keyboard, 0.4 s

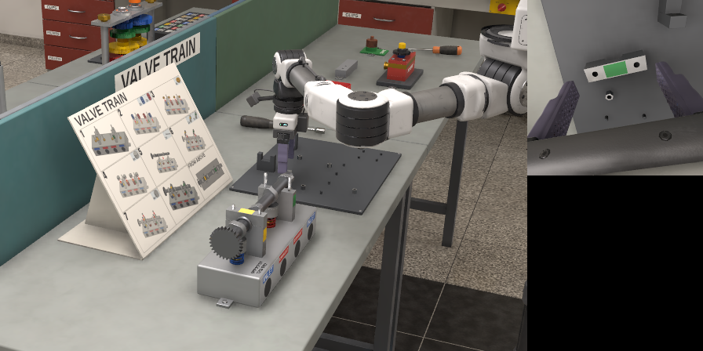R 74 745 1839, 0 100 1, 19 -1 98, 82. Base. Camera 1671, 1 39 92, 100 -3 0

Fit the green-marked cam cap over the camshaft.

> f5 w1
